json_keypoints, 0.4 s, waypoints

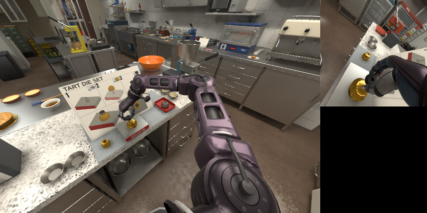R 521 -210 112, 0 1 -100, 26 97 1, 24, tips 13 22 104, 20 58 105, 5 59 105, -9 35 47, -18 35 43. Base. Head -43 41. Camera 113 -60 533, 56 -51 -65, -68 -74 0
{"arm": {"points": [521.2, -210.8, 232.1, 515.1, -230.9, 112.0, 526.3, -188.7, 112.3], "thumb": [12.6, 22.2, 104.3], "index": [19.8, 58.1, 104.9], "middle": [4.8, 58.7, 105.1], "ring": [-8.8, 35.5, 47.3], "little": [-18.2, 34.7, 42.9]}, "base": [0.0, 0.0, 0.000], "head": [-0.745, 0.711]}

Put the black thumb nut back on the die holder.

{"arm": {"points": [522.0, -218.9, 223.0, 521.4, -232.5, 103.0, 522.3, -203.9, 103.1], "thumb": [13.6, 29.7, 102.7], "index": [19.1, 54.2, 104.1], "middle": [4.9, 55.0, 103.9], "ring": [-8.5, 35.2, 47.4], "little": [-17.9, 34.7, 42.8]}, "base": [0.0, -0.1, 0.000]}
